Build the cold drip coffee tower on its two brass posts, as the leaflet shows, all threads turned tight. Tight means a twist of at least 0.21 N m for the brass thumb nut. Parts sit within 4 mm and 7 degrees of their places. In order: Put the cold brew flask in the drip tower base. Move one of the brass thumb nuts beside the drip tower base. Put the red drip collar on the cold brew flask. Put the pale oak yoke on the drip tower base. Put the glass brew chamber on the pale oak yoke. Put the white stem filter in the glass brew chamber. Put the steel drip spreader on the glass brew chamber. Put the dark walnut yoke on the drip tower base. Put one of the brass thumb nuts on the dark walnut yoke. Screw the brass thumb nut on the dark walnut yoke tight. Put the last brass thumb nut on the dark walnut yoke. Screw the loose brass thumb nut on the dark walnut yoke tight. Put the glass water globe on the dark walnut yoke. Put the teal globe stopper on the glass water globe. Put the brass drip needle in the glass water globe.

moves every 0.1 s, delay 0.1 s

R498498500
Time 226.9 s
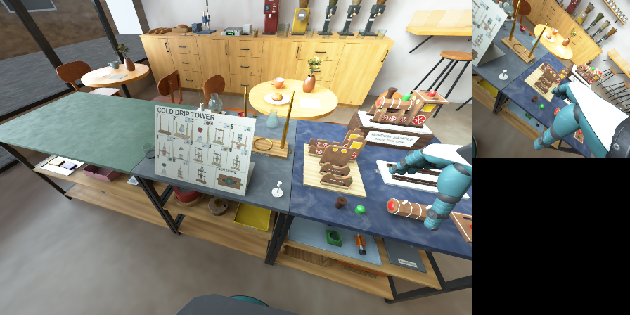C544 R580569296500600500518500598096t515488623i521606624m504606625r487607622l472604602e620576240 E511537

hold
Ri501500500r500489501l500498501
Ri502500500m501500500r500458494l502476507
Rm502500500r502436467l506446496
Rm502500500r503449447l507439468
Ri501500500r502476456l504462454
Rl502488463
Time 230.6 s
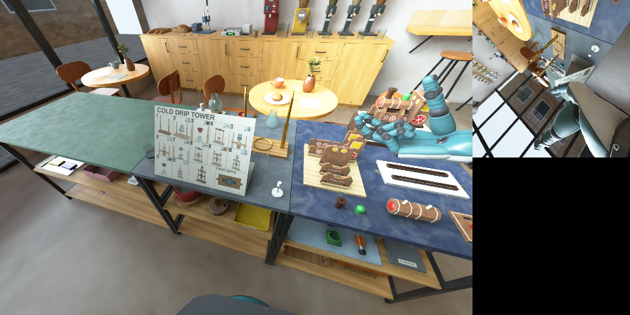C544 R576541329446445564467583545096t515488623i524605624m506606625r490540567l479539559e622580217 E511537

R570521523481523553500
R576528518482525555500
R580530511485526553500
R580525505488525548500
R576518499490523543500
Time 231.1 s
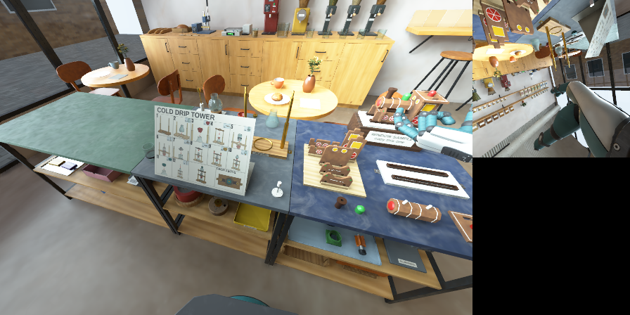C544 R618553341532462587422540547096t515488623i524605624m506606625r490540567l479539559e623577211 E511537

R570512495492522538500
R566510490494522536500
R563510486496523534500
R561510482497525533500e503477500
R556510479498525532500
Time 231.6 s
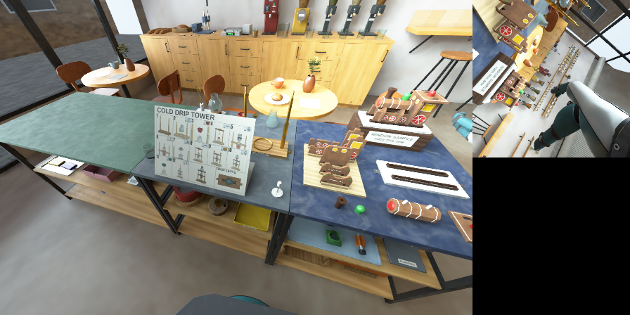C544 R657565337574513566434495575096t515488623i524605624m506606625r490540567l479539559e625564210 E511537

R550511477499525531500
R545509475501525529500
R540507473502525527500
R535506472502525526500
R530504471502525525500
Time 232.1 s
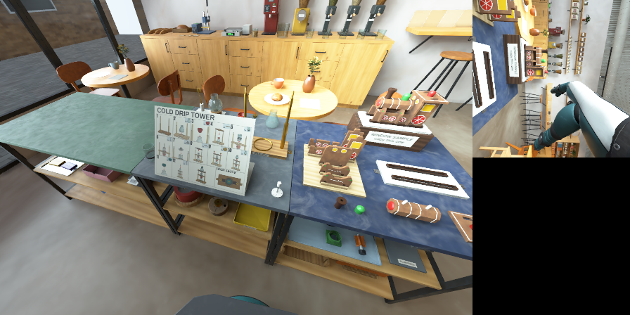C544 R684573325576557531483472594096t515488623i524605624m506606625r490540567l479539559e626552211 E511537

R525502472503525523500
R520502473504525522500
R516501475504523520500
R512500476504522519500
R508499478504522518500
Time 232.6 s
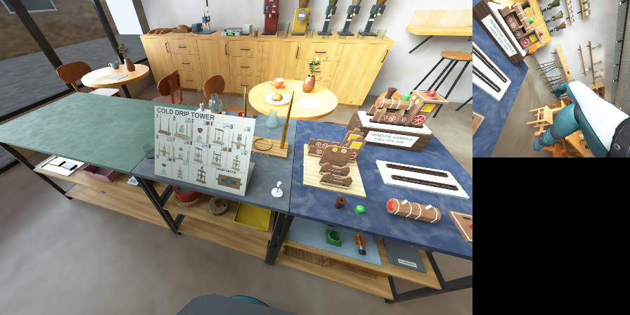C544 R697578310553584506537471588096t515488623i524605624m506606625r490540567l479539559e625542213 E511537

R505498481503520516500
R502497482503519514500
R500496484503518513500
R498496486504517512500
R497496488503515511500
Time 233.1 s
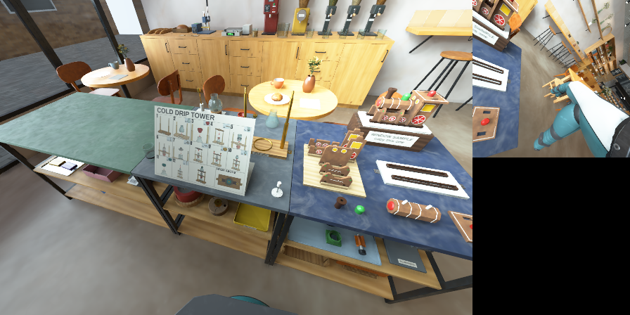C544 R699578300527596497573482566096t515488623i524605624m506606625r490540567l479539559e623533217 E511537

R496496490503513510500
R495495492503512509500
R495496493502511508500
R495496493502509507500
R495496494502508506500
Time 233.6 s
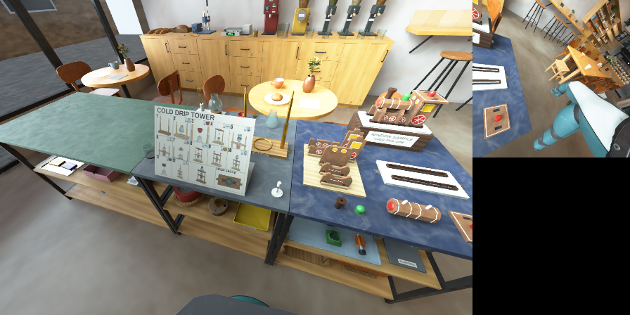C544 R698577296508600498589493546096t515488623i524605624m506606625r490540567l479539559e621527220 E511537

R495496495501506504500
R495497497500505503500
R496497498500503502500
R497497498501502501500
hold
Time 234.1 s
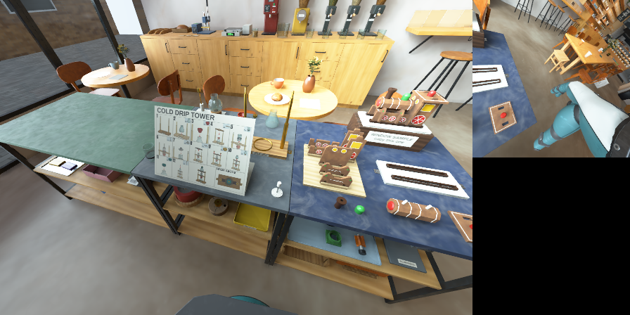C544 R696577294501600500593500536096t515488623i524605624m506606625r490540567l479539559e620525221 E511537

hold
hold
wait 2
R497498498
R496497497
hold
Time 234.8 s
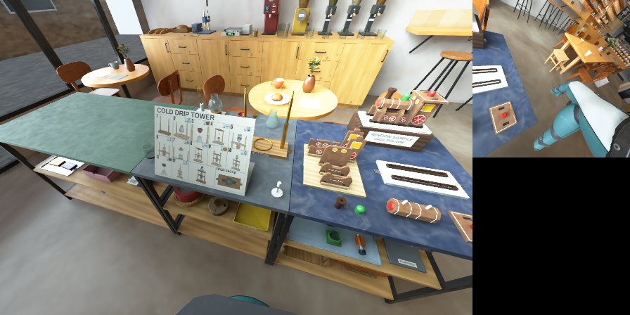C544 R696576294500600500594500535096t515488623i524605624m506606625r490540567l479539559e621525220 E511537

hold
hold
R498497499
B501500505
B504499514
B508498525
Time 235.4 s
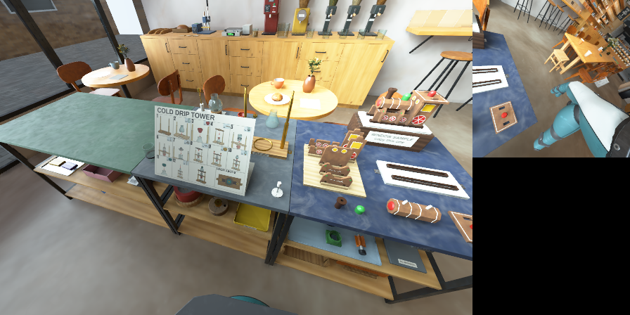C544 R695576294500600500594500535096t515488623i524605624m506606625r490540567l479539559e621525220 E511537

B512498535
B515498545
B517497554
B520496563
B522496569
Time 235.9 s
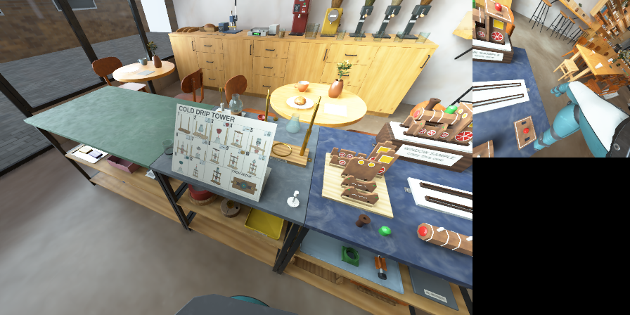C544 R695576294500600500594500535096t515488623i524605624m506606625r490540567l479539559e621525220 E511537

B524496575
B524497578
B526497582
B526496583
B526496581
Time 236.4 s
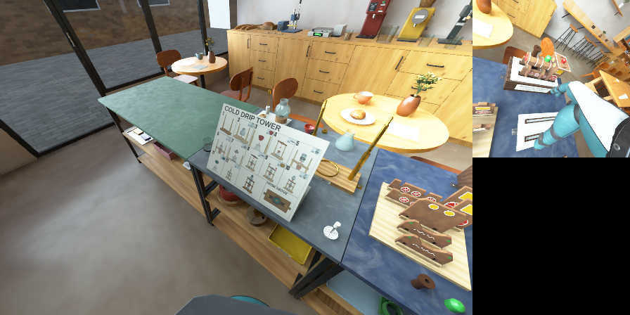C544 R695576294500600500594500535096t515488623i524605624m506606625r490540567l479539559e620525220 E511537

R498499498500500500500 B525496580
R498498498 B524496576
B522497570
R498497497 B521497564
B518497557
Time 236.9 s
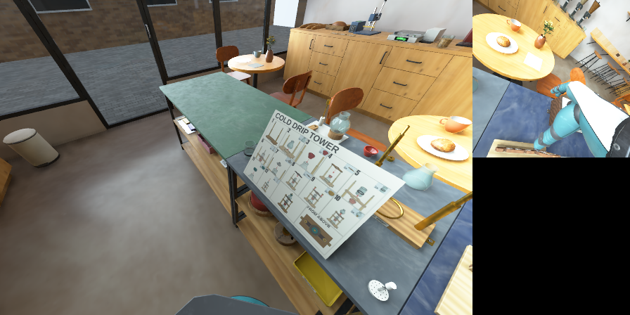C544 R695576294500600500594500535096t515488623i524605624m506606625r490540567l479539559e620525220 E511537

B515497547
B512498537
B508498527
B505499516
hold
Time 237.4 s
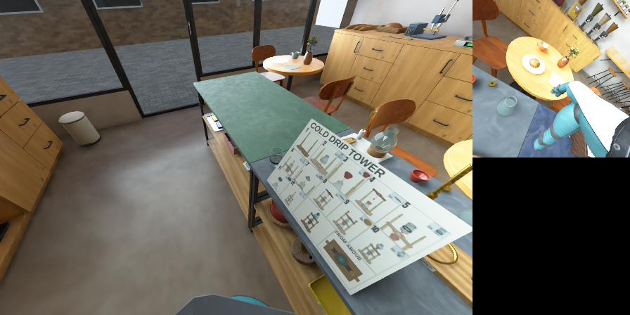C544 R695576294500600500594500535096t515488623i524605624m506606625r490540567l479539559e621525219 E511537

hold
hold
hold
hold
hold
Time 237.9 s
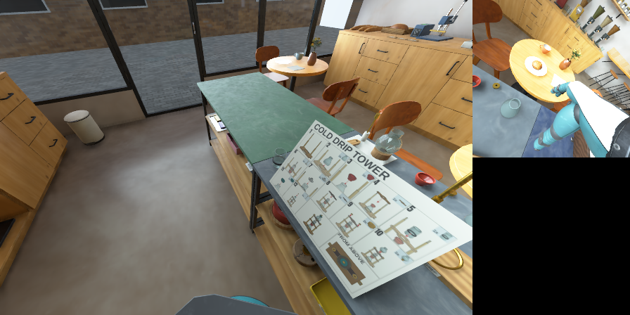C544 R695576294500600500594500535096t515488623i524605624m506606625r490540567l479539559e621525220 E511537

R498502499e501505502
R498511499e502515502
R498519499e503525501
R499520499e504529500
R498515498500500500500e503529499
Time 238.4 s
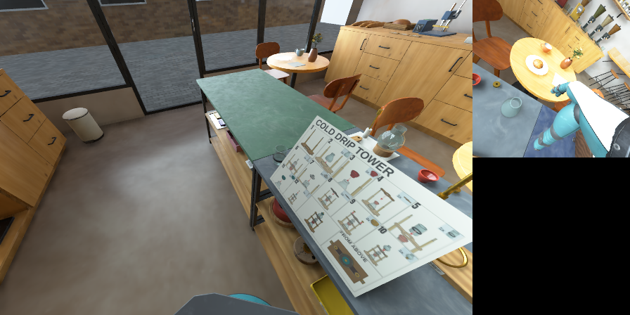C545 R695577292500600500594500535096t515488623i524605624m506606625r490540567l479539559e621526218 E511537

Re502519498
R497497497
hold
R498498498
hold
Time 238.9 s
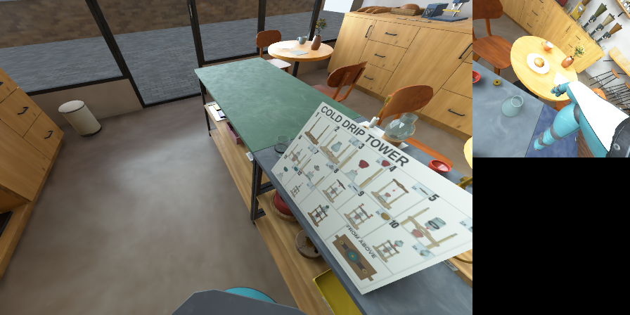C547 R694573289500600500594500535096t515488623i524605624m506606625r490540567l479539559e621527213 E511537

hold
E490498
E467493
E434487
E401480
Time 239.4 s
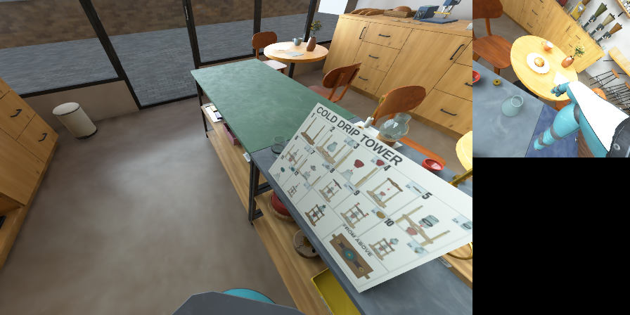C546 R692574296500600500592500539096t515488623i524605624m506606625r490540567l479539559e622527218 E509536

E374475
E357471
E350470
E356471
E373475
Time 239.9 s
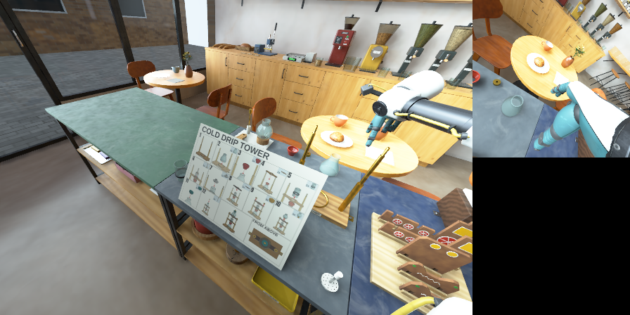C538 R615577395500600500552500586096t515488623i524605624m506606625r490540567l479539559e604530290 E472529

E402480
E438487
hold
hold
hold
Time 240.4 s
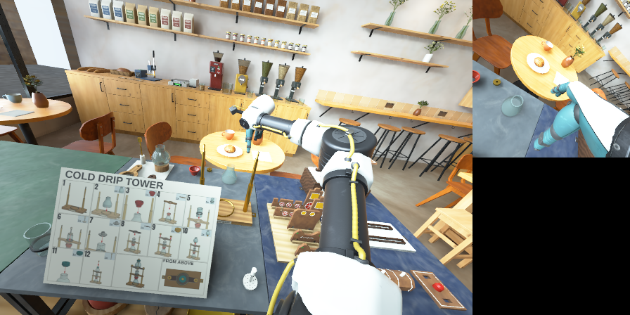C529 R522581429500600500505500600096t515488623i524605624m506606625r490540567l479539559e562534332 E444523

hold
hold
hold
R496504500t500503501i500496501m500496500
R492512504t500512501i500485501m500488500
R486519508501499500500m500488500
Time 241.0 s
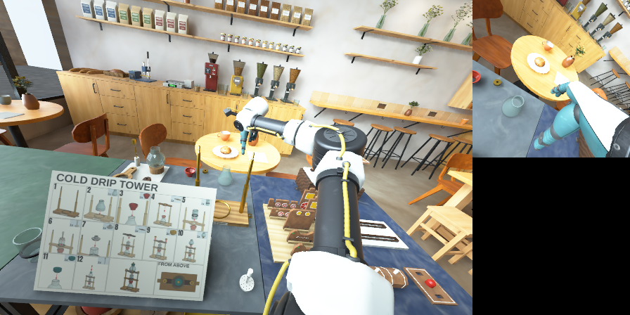C528 R518583430500600500503500600096t515489623i524603625m506604625r490540567l479539559e560533333 E443523

R482524512501498500500t500513500i500489500m500488500
R479529515500498500500t500504500i500501500m500497500r500500499
R476532516500498501500t500517500i500493500m500491499r500500497l500501498
R476531515t500506500i500498500m500498500r500500499l500501500
R479527513501498500500t500515500i500492500m500493500r500501498l500500499
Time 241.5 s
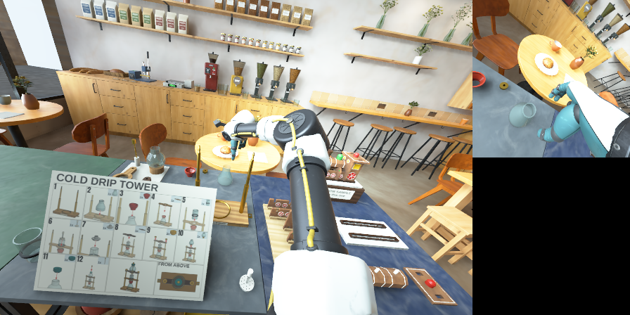C528 R508598437500600499500501600064t515509625i524588626m506589625r490540565l479539558e540530337 E443523

R485522509t500494500i500502500m500501501r500500501l500500501
R491517504m500501500
R497509499501500501500
hold
R501497496
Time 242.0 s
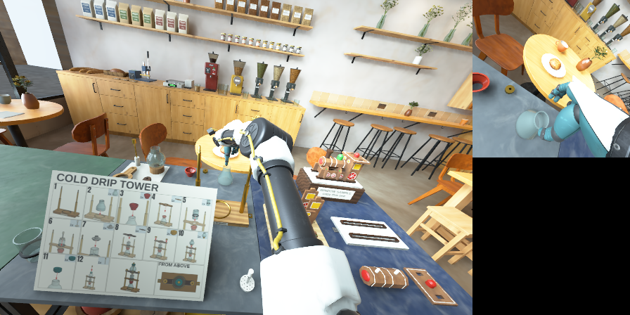C528 R502608442500600500499500600068t515506625i524588626m506588625r490540566l478539559e522537340 E443523

hold
hold
hold
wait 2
R501497495
hold
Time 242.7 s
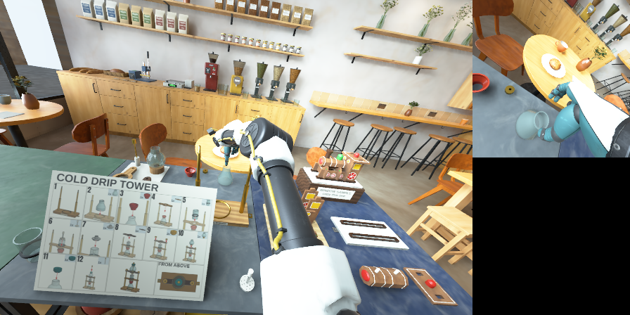C528 R502608442499600500499500600068t515506625i524588626m506589625r490540566l478539559e522537340 E443523

hold
hold
R504506494
R507514492500500499500
R507521492
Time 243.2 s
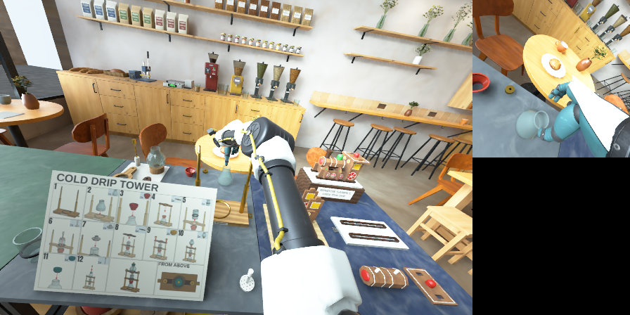C528 R502608441499600500499500600068t515505625i524588626m506589625r490540566l478539559e523537340 E443523

R504522494t500505500i500495500m500494500
R502519495t500511500i500489500m500488500
R500513496t500511500i500489500m500488500
R500506496t500511500i500488500m500488500
Rt500510500i500489500
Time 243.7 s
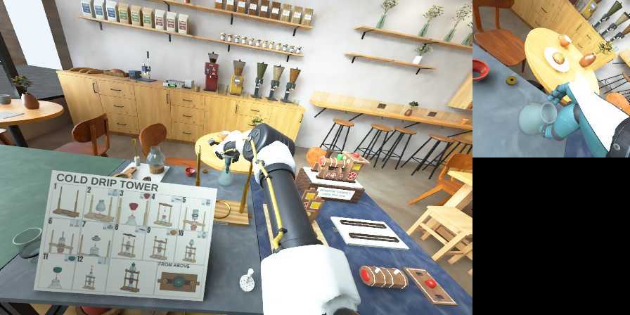C528 R504619440500600500499500600050t515514625i524579626m506579625r490540566l478539559e524541341 E443523

Rt500497500i500494500m500495500
R501498496t500499500i500498500m500499500
Rt501508499i499495499m500497499r500501499
Rt501517497i499492498m500494498r500500497l500500497
Rt501521495i499490497m500492497l501500497
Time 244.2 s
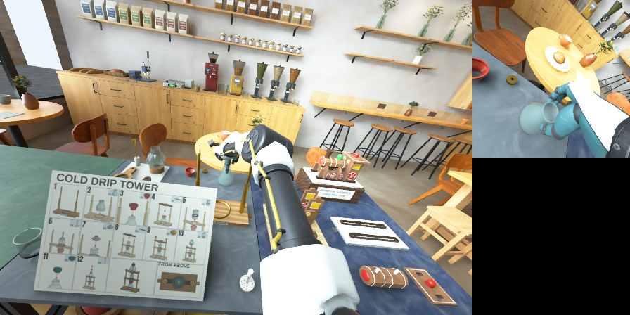C528 R504620440500600500499500600040t515517625i524572626m506571625r490540566l478539559e524541341 E443523

Ri499490497r500500497
Rt502517497i499488498m500491498r500500497l501501498
Rt502514497i499489498m500493498l501501498
Rr500500497l500500498
Ri498490498m500494498r500500497l500500498
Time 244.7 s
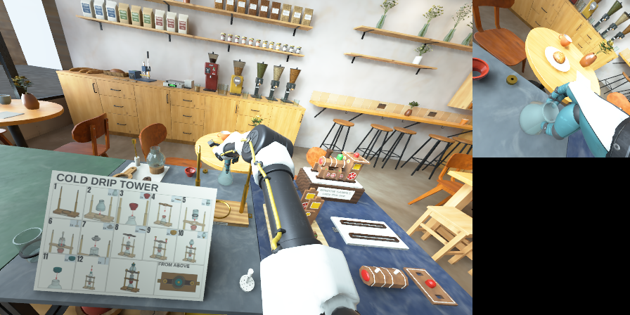C528 R504620440500600500499500600037t515519624i524571626m506570625r490540561l479540555e524541341 E443523

Ri498491498l500500498
hold
R500497495r500501498l500501498
hold
hold
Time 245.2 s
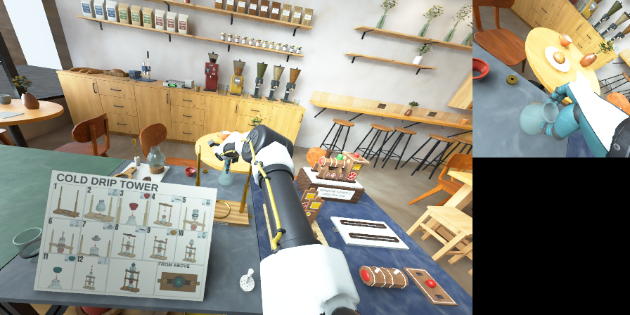C528 R504620440500600500499500600037t515518624i524571626m506569625r490540558l479541552e524541341 E443523

Rr500501499l500501499
R501492496500499500500
R501483496
R496474492501497500500r499502499
R489468486501493500500
R483462479500489500500t501517497i499490498
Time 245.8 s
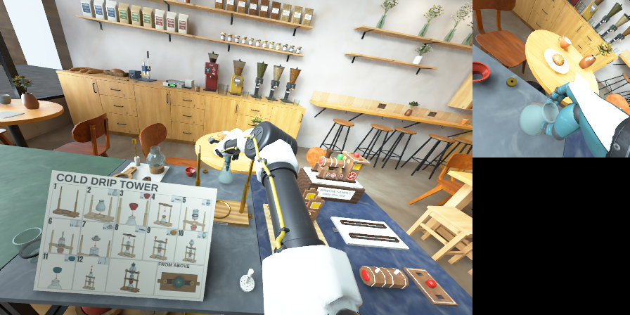C528 R503615439500600500497500600037t515518624i524571626m506569625r490542556l478542551e527538340 E443523

R479457475500486500500t501519497i499489498m500493498
R477454473500485500500t502521496i499488497m500492498
R477454473500485500500t502522496m500491498
R481460476499487500500m500491497
R485468480499490500500
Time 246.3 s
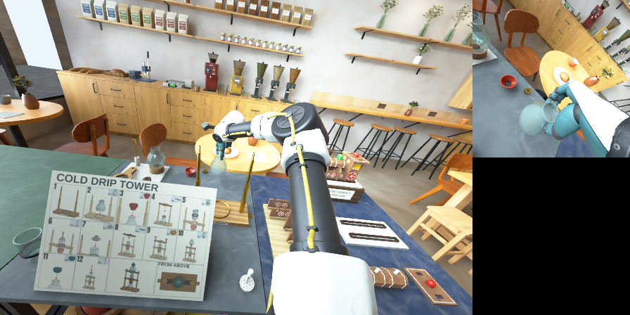C528 R492594429501600501473499596036t515519624i524570626m506569625r490543556l478542551e538525335 E443523

R490478485499493500500
R496490491
R500497496500499501500
R501498498
hold
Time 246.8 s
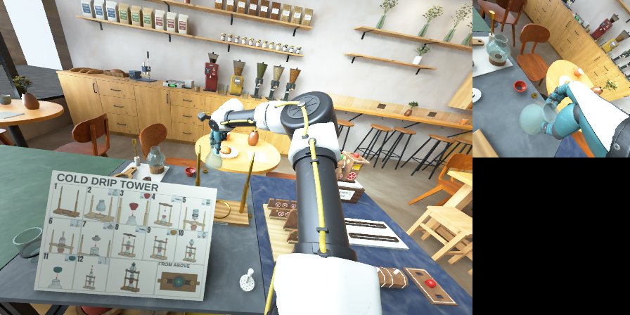C528 R488586424500600500463500593036t515519625i524570626m506569625r490543556l478542551e540520333 E443523

B498499495
B492494481
B485489463
B479486450
B478485446
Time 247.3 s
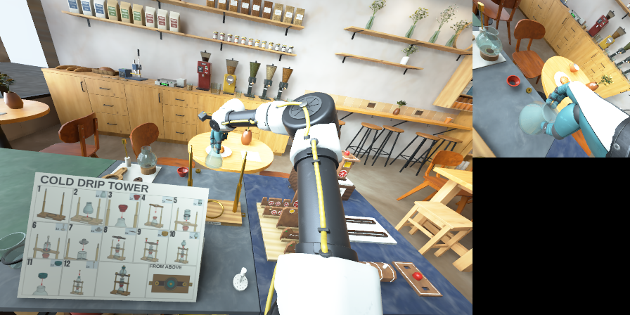C528 R489585424501600500463500593036t515519625i524570626m506569625r490543556l478542551e543521333 E443523

B481487455
Rt503522495 B488491471
hold
hold
hold
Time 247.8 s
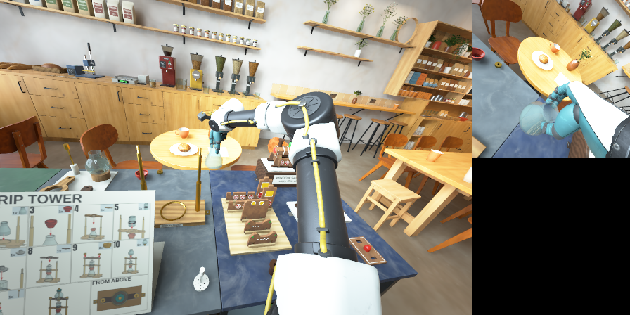C528 R487585423499600500463499593036t515518625i524570626m506569625r490543556l478542551e538520333 E443523

hold
hold
hold
hold
hold
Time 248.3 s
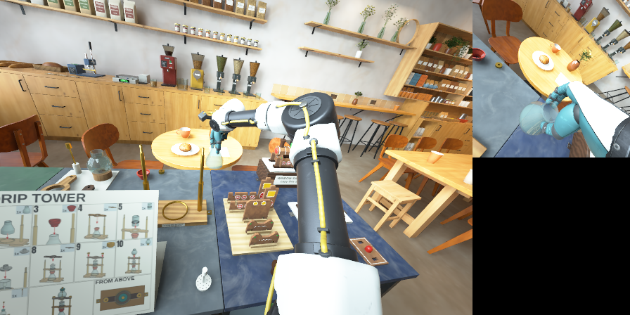C528 R488585424500600500463500593036t515518625i524570626m506569625r490543556l478542551e540521333 E443523

R495497489
R490497480
R481497471500501500500
R472498466
R461498464
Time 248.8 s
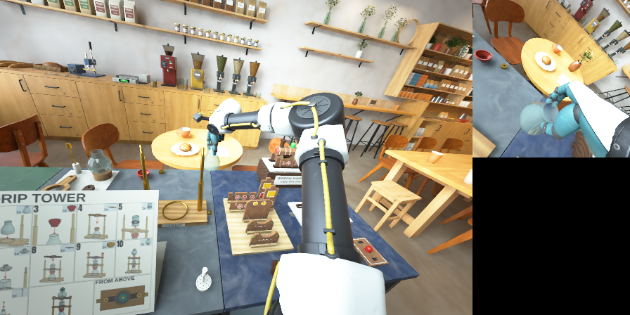C528 R483585417500600500463500593036t515518625i524570626m506569625r490543556l478542551e544520331 E443523

R455499465
R454501465500498500500
R457503463500497500500
R467507459500496501500
R478513454499494501500
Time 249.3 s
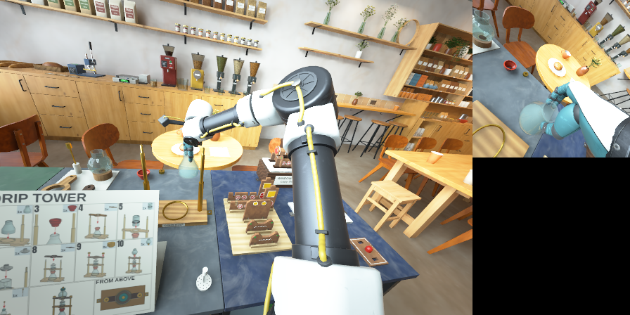C528 R462586399501600501462500592036t515518625i524570626m506569625r490543556l478542551e531510327 E443523

R491522452499492501500
R499529455500491501500
R503534465500492501500
R503536475499492500500
R502531486499493500500
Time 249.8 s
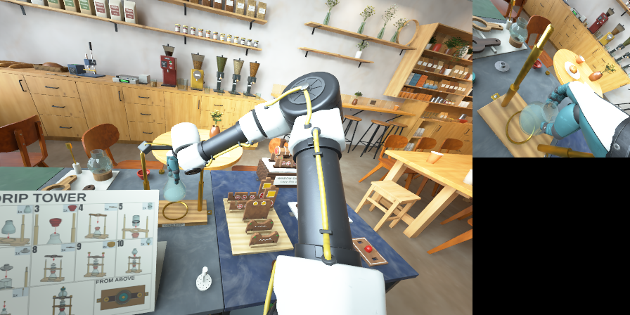C528 R456599378500600501450499587036t515518625i524570626m506569625r490543556l478542551e537514329 E443523

R501523493500495500500
R501510497
R501502498500499500500
hold
hold
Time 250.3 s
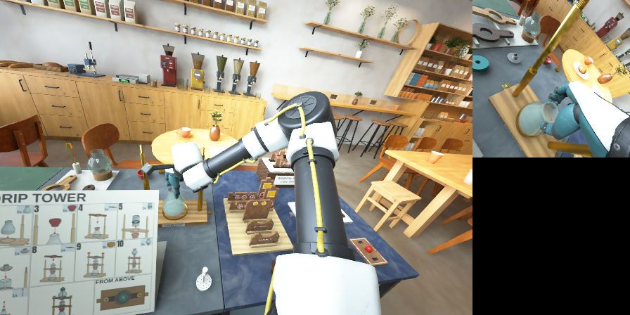C528 R457610374500600500444500583036t515518625i524570626m506569625r490543556l478542551e539521333 E443523

hold
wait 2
R500498501
R500498502
hold
hold
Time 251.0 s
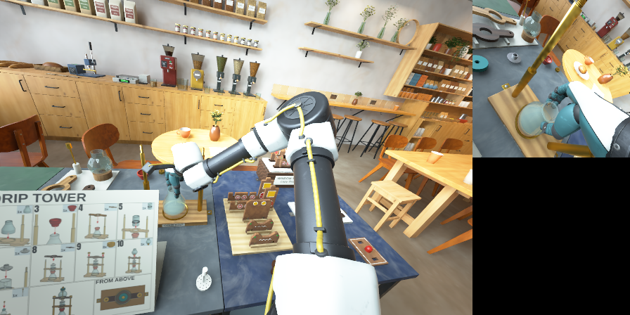C528 R456610375500600500444500583036t515518625i524570626m506569625r490543556l478542551e538521333 E443523

hold
R502500498500500501500
R503503498
R503505498
R502506499
R500505499
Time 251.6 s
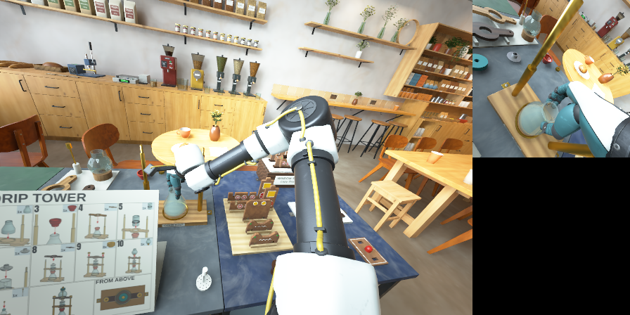C528 R457612375500600500444500583036t515518625i524570626m506569625r490543556l478542551e540523334 E443523

R500505499
hold
hold
hold
Rt502511498i499494499m500496499
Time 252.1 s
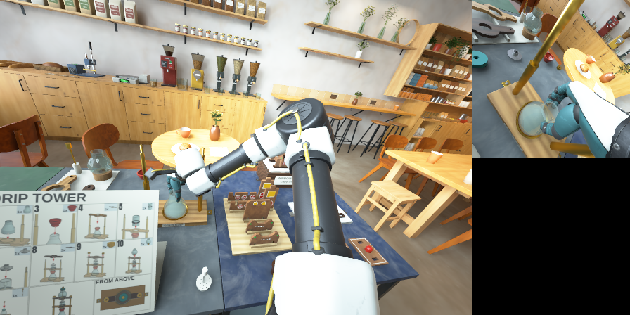C528 R457615375500600500444500583036t515518625i524570626m506569625r490543556l478542551e539524335 E443523

Rt501500500i500499500m500499500
Rt500498500i500502500m500502500
Rt499496500i500504500m500504500
Rt499492500i500512500m500512500r500499502l500499501
Rt499490499i499512499m500513500r501497503l501497503
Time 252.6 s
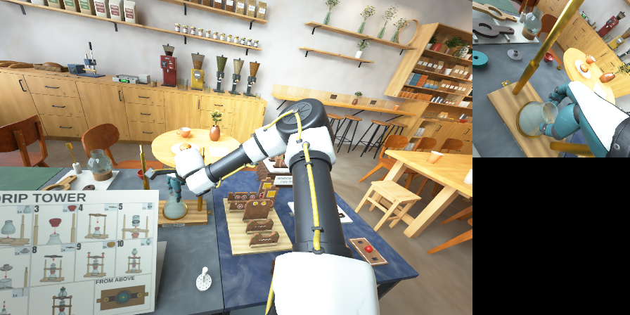C528 R457615375500600500444500583042t516515625i525573626m506571625r490543556l478542551e539524335 E443523

Rt500496500r500498506l500499504
Ri499503500m500504500r500499504l501498504
Rl501499506
Rr500500502
Rt500501500i500499500r500500502
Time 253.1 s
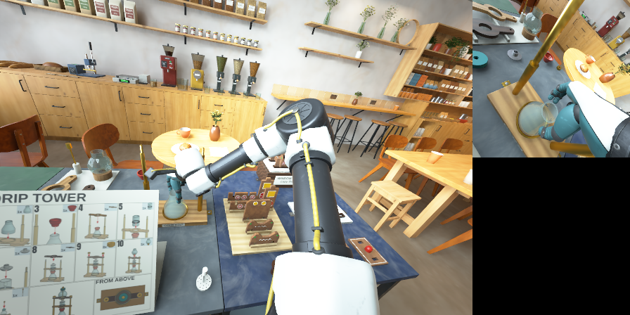C528 R457615375500600500444500583060t515509625i524584626m506584625r490541561l479539556e539524335 E443523

Rr500500502
Rr500500502
Rr500500502
R500493498r500500502
R500484498
R499474499499502501500t500502500i500499500m500499500
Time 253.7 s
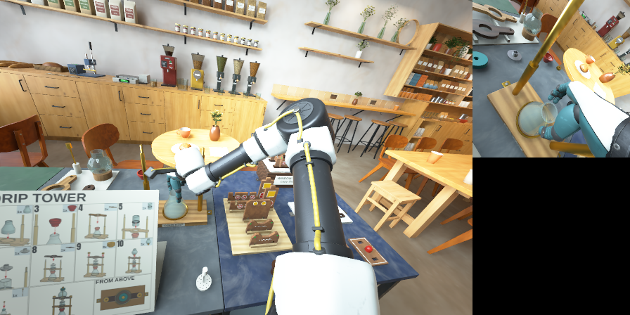C528 R457613375499600500444500583059t515510625i523583626m506584625r490540565l479539559e539524334 E443523

R497467501499505502500t500509500i500496500m500496500r500500499l500500499
R493463506498508503500t500503500i500498500m500498500r500500501l500500501
R488460513498511504500t500510499i500494500m500494499r500500498l500501499
R490461521498513505500t500497500i500501500m500501500r500500501l500500501
R499463528498513505500m500501500
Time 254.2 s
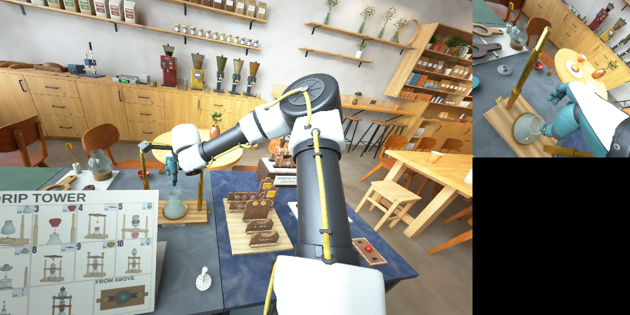C528 R453596379494600497455500589047t515517624i523579626m506579625r490540565l479539559e536513329 E443523

R511464532498513505500
R520466533499514505500
R527469533499514506500
R531472532499514506500
R533475530499513505500
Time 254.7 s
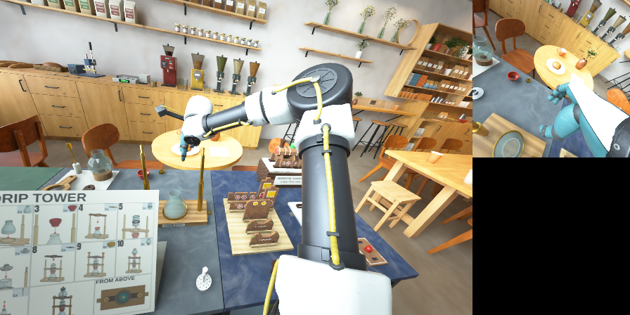C528 R461580396483598496478500598054t515512625i523582626m506581625r490540566l479539560e538509326 E443523

R533479528500513505500
R529483524500511504500
R524488519500509503500
R515491512500506502500
R507495505
